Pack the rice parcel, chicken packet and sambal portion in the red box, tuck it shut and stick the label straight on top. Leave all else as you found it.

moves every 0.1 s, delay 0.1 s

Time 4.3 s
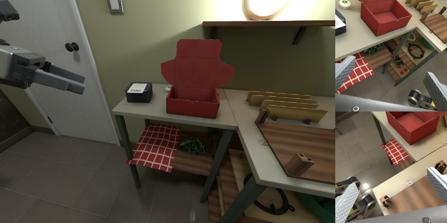C534 R590530305435564541554501584110e625523216 L448532324575555537551488415110e378551260

hold
R500498500 L500498500
R500494500e500494500 L500494500e500494500
R500488500e500486499 L500488500e500487499
R500482500e500480499 L500482500e500481499
R500477500e500478500 L500477500e500477500
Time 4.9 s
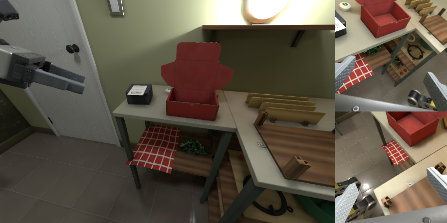C534 R590530305435564541554501584110e626525216 L447532324575555537551488415110e378552260

R500473500e500478502 L500473500e501476503
R500474500e500479502 L500474500e501478503
R500478500e500481501 L500478500e500480501
R500482500e500482500 L500482500e500481500
R500483500e500482500 L500483500e500482499
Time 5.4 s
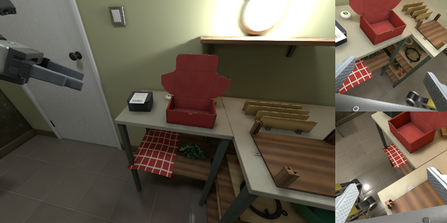C534 R591528305435564541554501584110e626523217 L448530324575555537551488415110e378550261

R500481500e500481500 L500482500e500481499
R500480500e500480500 L500480500e500480500
R500480500e500480500 L500480500e500480500
R500481500e500480500 L500480500e500480500
R500480500e500480500 L500480500e500480500
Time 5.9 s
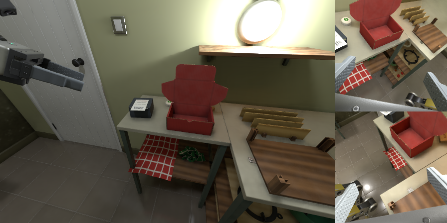C534 R591528305435564541554501584110e626524217 L448530324575555537551488415110e378551261

R500480500e500480500 L500480500e500480500
R500481500e500480500 L500481500e500480500
R500482500e500480499 L500481500e500481499
R500483500e499479498 L500483500e499481497
R500487500e499481497 L500488500e499484496
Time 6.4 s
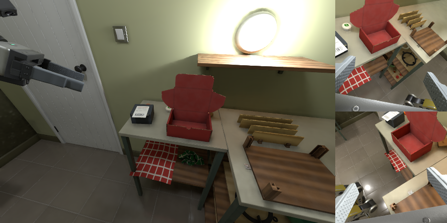C534 R590529305435564541554501584110e626524217 L448530324575555537551488415110e378552261

R500494500e500489498 L500494500e499491498
hold
hold
hold
R500499500
hold
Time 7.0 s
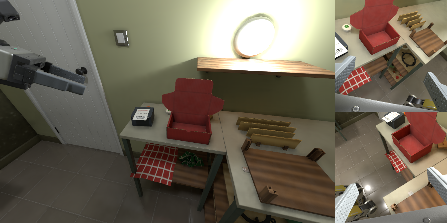C534 R590531305435564541554501584110e625523216 L448532324575555537551488415110e377551260

B500500503
B500500510
B500500520
B500500531
R499500501 L499500499 B500500540
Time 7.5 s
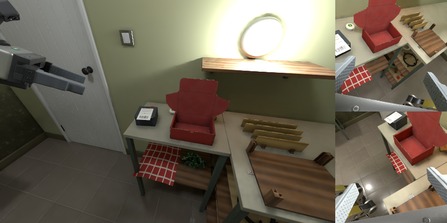C534 R590530305435564541554501584110e625523215 L448532324575555537551488415110e378551262

B500500549
B500500556
R499499500 B500500563
L499500500 B500500568
B500500573
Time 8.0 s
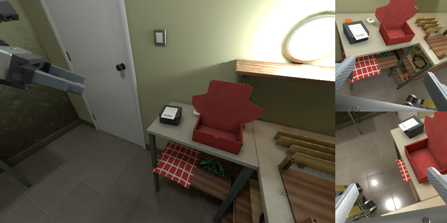C534 R590530306435564541554501584110e625523213 L447532324575555537551488415110e378551263

R500500500 B500500576
B500500578
B500500578
B500500578
B500500575
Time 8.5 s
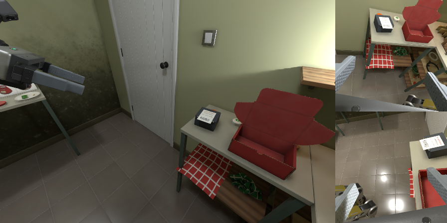C534 R590530306435564541554501584110e625523213 L447532324575555537551488415110e379551263

B500500571
B500500567
B500500561
B500500553
B500500545
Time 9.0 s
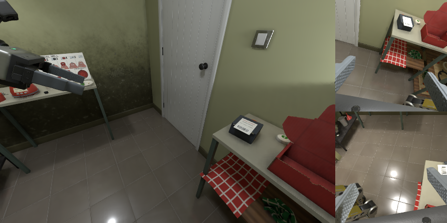C534 R590530306435564541554501584110e626523214 L447532324575555537551488415110e378551262

L501499500 B500500537
B500500528
R501500499 B500500517
L501500501 B500500507
R501500499 B501500498
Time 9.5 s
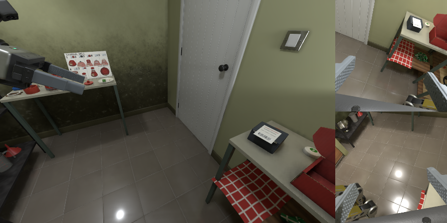C534 R590530305435564541554501584110e626523216 L447532324575555537551488415110e377551260

B504500490
B507500482
B510500474
R501500500 L501501500 B513500467
B516499461
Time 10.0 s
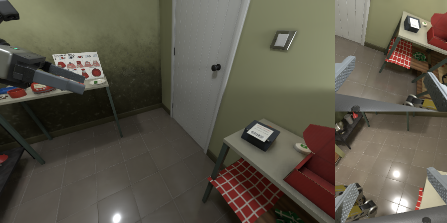C534 R590530305435564541554501584110e626523217 L448532325575555537551488415110e377551258

L501500501 B518499454
B520499448
B522499442
B525499437
B527498433
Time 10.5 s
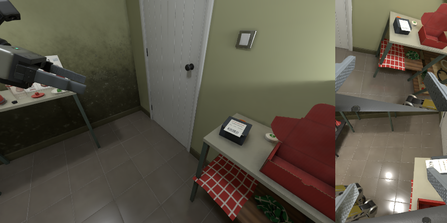C534 R591530305435564541554501584110e626523218 L448532325575555537551488415110e377551256

R501500500 B528498429
L501500500 B529498425
B530498422
B531498420
R500501500 B531497419
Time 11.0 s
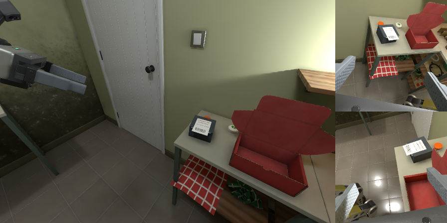C534 R591530305435564541554501584110e625523216 L448532325575555537551488415110e378551261

B532497418
B532498419
B531498420
B530498421
B530498423
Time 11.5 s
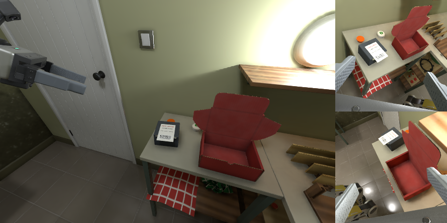C534 R591530305435564541554501584110e625523216 L448532325575555537551488415110e378551261

B529498426
B527498430
B525498435
B524499440
B522499445
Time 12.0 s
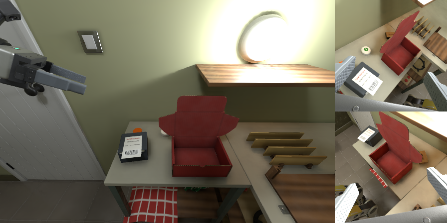C534 R591530305435564541554501584110e625523216 L448532325575555537551488415110e378551261

L499500500 B519499450
R500500500 B517499457
B514500464
R499500501 B511500471
L499500499 B508500478
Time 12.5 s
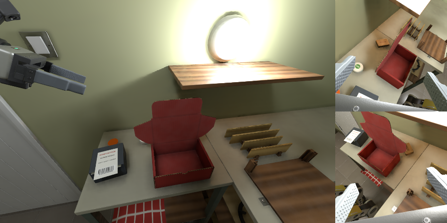C534 R591530305435564541554501584110e625523216 L448532325575555537551488415110e377551258

B506500485
R499500500 B503500493
L499500500
hold
hold
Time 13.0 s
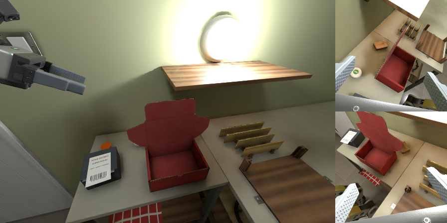C534 R590530305435564541554501584110e625523216 L448532324575555537551488415110e378551260

hold
R502504508501498500483 L496506507500501500464
R504508517501496500500 L491513514501502501500
R503517527499490499500 L485524521501504503500
R501526532497485499500 L481535523500505505500
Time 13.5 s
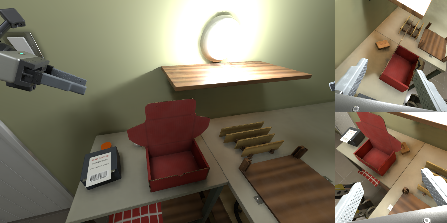C534 R592533310433564538550501587093e627524220 L445536329575555536549489414074e378552261

R496535529494482502500 L480543519498505507500
R493541522492481504500 L481547514498505507500
R491542519494484507500 L481547511498506506500
R489541521497489510500 L480546512498507504500
R487539524501495512500 L481546512499509501500
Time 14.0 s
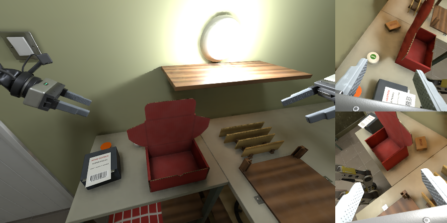C534 R589554324420560508519513597093e628540249 L434560338572565526540491409074e380558261

R487537528504501512500 L481545512500510499500
R490536532507507510500 L481545512501509498500
R493535536509510508500 L481545512503508497500
R497536537509511503500 L479544511504506497500
R498537536507510497500 L478544511505504498500
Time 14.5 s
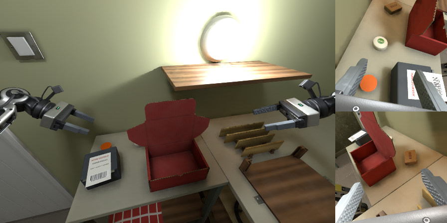C534 R583574342411542520524506597093e623551258 L423585344578561514524492403074e385565266

R493535534502505488500 L481545510506502499500
R487532533498499482500 L486544508505501500500
R481531529497495482500 L495536506503500501500
R477532522496494485500 L503524504502500501500
R480527513496495491500 L504512502
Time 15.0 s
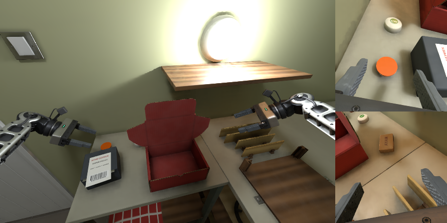C534 R576593359424562520525499597093e614558274 L417607349579559516521499402074e391570270

R486519507498497496500
R494510502
R499502500500500499500
R500500500
hold
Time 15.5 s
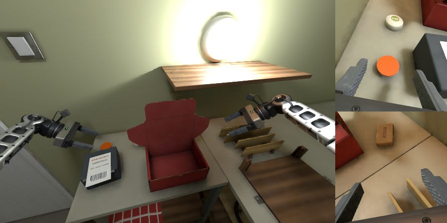C534 R571600362427567515521500598093e608560281 L417609349579559517521500402074e392571271

L501501500
L505507501
L510514502
L513518503
L514519504
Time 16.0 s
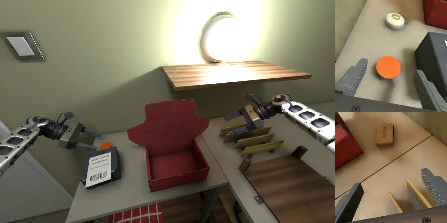C534 R571600362427567515521500598093e608560281 L421614350579559517521500402074e394573271

L514519503
L512517503
L511515503
L510512502
L506507501
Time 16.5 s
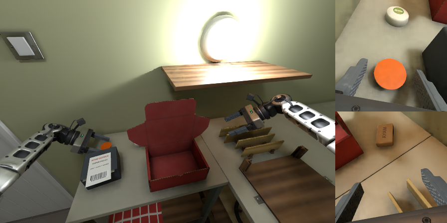C534 R571600362427567515521500598093e608560281 L427622352579559517520500402074e398576273

L501502500
hold
hold
L500500500500500500470
hold
hold
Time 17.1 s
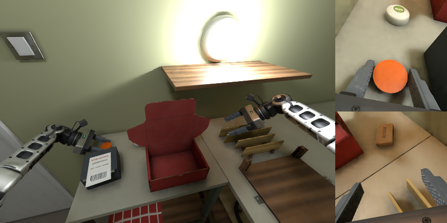C534 R571600362427567515521500598093e608560281 L428624352579559517521500402048e399577273

hold
hold
L500500500500500500494
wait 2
L500496500
L500491500
L498484500
L495478499
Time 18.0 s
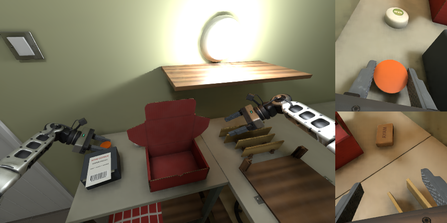C534 R571600362427567515521500598093e608560281 L428621352579559517521500402048e398577273

L493478498
L491483498
L493490499
hold
hold
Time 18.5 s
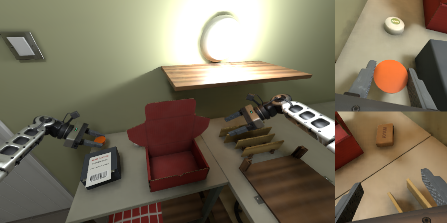C534 R571600362427567515521500598093e608560281 L424612351579559517521500402048e394574271

L500500500
hold
B500500505
B500500519
B500500537
L498500499500499500500 B500500550
R498500501 B500500556
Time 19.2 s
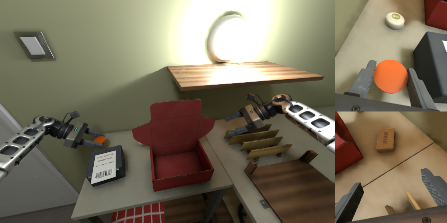C534 R571601362427567515521500598093e607560281 L424612351579559517521500402048e394574271

B500500553
R500500500 B500500542
L501500500 B500500525
R502500499
L502500501500501500500
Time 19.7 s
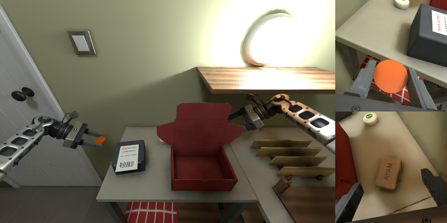C534 R571600362428567515521500598093e607560281 L424612351579559517521500402048e394574270

hold
hold
hold
hold
hold
L507493497
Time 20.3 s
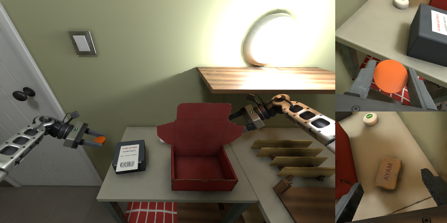C534 R571600362427567515521500598093e608560281 L424612351579559517521500402048e394574271

L516484492
L527477487500499500500
L536474483
L544476482500498499500
L548482482
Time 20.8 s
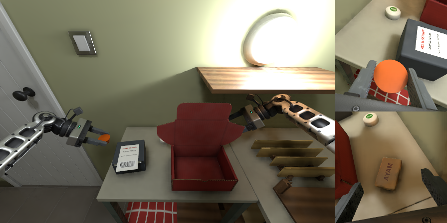C534 R571600362427567515521500598093e608560281 L436603346579559518522500402048e390575264

L550490482500499498500
L551495483501498498500
L551497483501498499500
L551498482500498499500
L551499481
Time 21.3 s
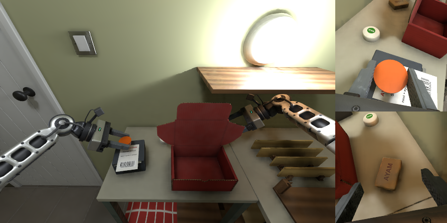C534 R571600362427567515521500598093e608560281 L463598336579558521526501403048e390578260

L550500481501498500500
L550500482
L551499482501498500500
L552499485e529517513
L552499489500499500500
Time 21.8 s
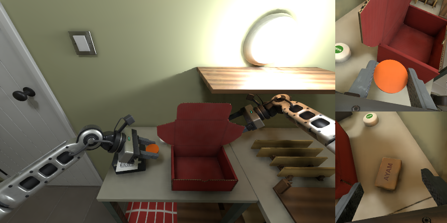C534 R571600362428567515521500598093e608560281 L492598325578557525529502404048e398584264

L553500494
L553499498500499501500
L553498501
L553498505499499501500
L553500507
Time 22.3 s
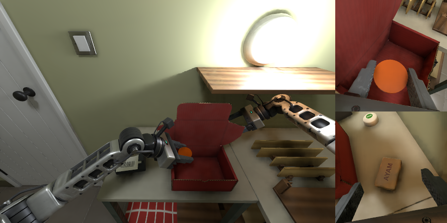C534 R571601362428567515521500598093e607560281 L524597323577558526530502405048e426591277

L550501508499499501500
L539504507499499501500
L525507505
L512505502
hold
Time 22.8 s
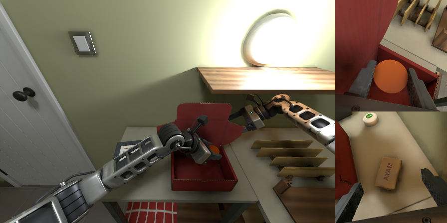C534 R571601362428567515521500598093e607560281 L545599326576560525532500405048e442590281

hold
hold
R494508499 L501508501
R488517499 L503518502
R483523498 L505527502
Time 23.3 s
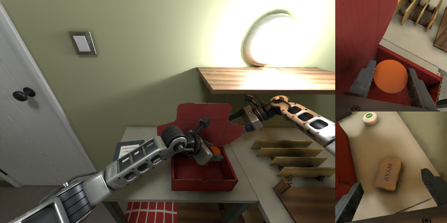C534 R569603361427567516521500598093e607561281 L546602326576560526532500405048e443590281

R481525498 L506533502
R482525498500501500500 L506535502
R483524499 L505534502
R483522500 L504528501
R485519502 L503519501
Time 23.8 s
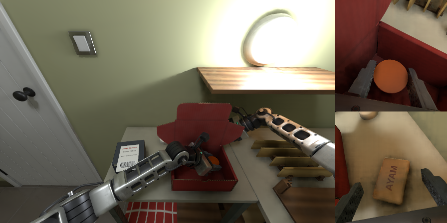C534 R559616361428567516522500598093e604567281 L549619327576560525532500405048e445594277

R488516503 L502510500
R490514502
R494508501
hold
R500500500
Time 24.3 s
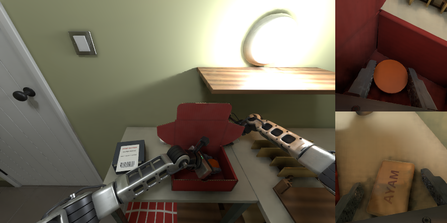C534 R554623362428567516522500598093e600571283 L550623327576559526532500405048e446595276

hold
R500500500500500500460 L499501500499500500510
R500500500500500500460 L499500500500500500509
R500500500500500500461
hold
hold
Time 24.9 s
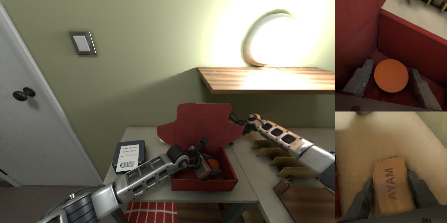C534 R554623362428567516522500598055e600571283 L550623327576560526532500405057e446595276

hold
R500500500500500500493
R500500500500500500504
L500498500
L500490500
R501498500 L498480500
R503491499 L497469499
R506480498500500501500 L495462498500501500500
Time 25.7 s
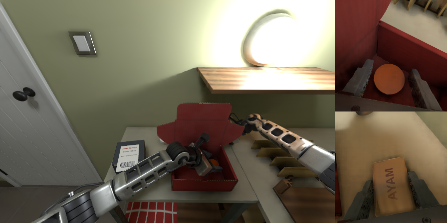C534 R555622361428567516522500598055e601570282 L549615327576559526532500405057e445593278

R513469495499501501500 L487460493503504499500
R522462492499502501500 L476464487507507498500
R530463488499502502500 L464473484511510498500
R535469484498501502500 L457484483514511498500
R539476481497501502500 L454493483515510500500e449500482
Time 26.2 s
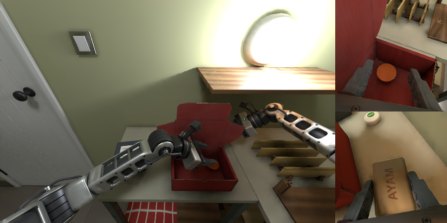C534 R566605357427566517525502597055e609564277 L536598321580554524521512403057e433591279

R541480479498501502500 L452497484516509502500
R540483475498501502500 L451497487516508505500
R535486469497501501500 L449496490515508509500
R521490461 L449494497512507512500
R506495455498500499500 L449492505509505514500
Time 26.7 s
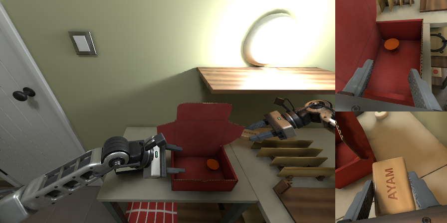C534 R586596342425565516527507596055e620556264 L509595314579555527503541409057e405586270

R488500456498499498500 L451491516503500514500
R474503460499498497500 L455492526498495512500
R464505466500499497500 L461495535494490510500
R458504474500500498500 L468498541491487507500
R454502483500500498500 L478503546488486504500
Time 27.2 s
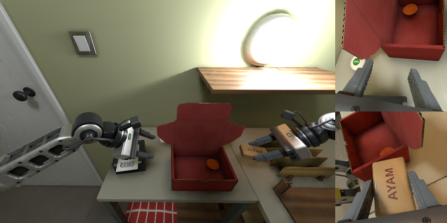C534 R574596321429569514526507596055e628542245 L485591327563571531500540408057e393572271

R452501491500501497500 L488508548486486503500
R450499499501502498500 L499514547484486502500
R450498504502503498500 L507518545483487502500
R451497509502503498500 L514523541483488502500
R451497511501504498500e486528532 L517525536485488503500
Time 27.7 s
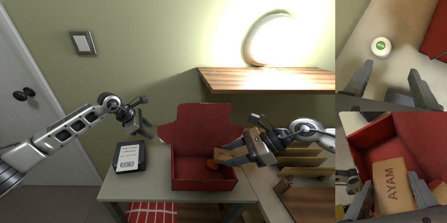C534 R547596319433572518529504595055e627548249 L483598353552582522523512403057e406569285

R452499511501504498500e482526535 L515524524490492503500
R455500510502504498500 L511520512496496502500
R465503508502504499500 L506511504
R477506506501503499500 L503504501
R489505503 L501501500
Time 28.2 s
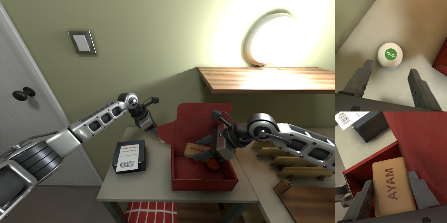C534 R524597324437573524536501593055e617561266 L489607362547587516533500405057e422567293

hold
hold
hold
hold
R502507501502498503500 L504508502500500500528
R503516503503496506500 L509516504
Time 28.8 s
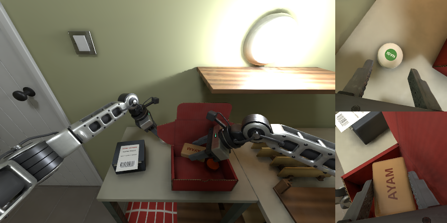C534 R522598325436573524536500593055e615563269 L489608362547587517533501405057e422567293

R501527504502497505500 L512521504
R496535503 L512521505
R493538502 L511521504
R494537502 L510519504
R496530501 L509516503500500500500
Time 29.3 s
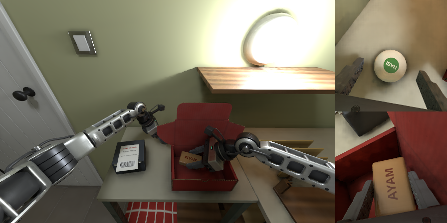C534 R521615327432569524533500595055e613570266 L495619364547587516532500405085e430570294

R497520501 L508514502
R498510500 L505508501
R500503500
hold
hold
R501502500499500499510 L500500501500500500468
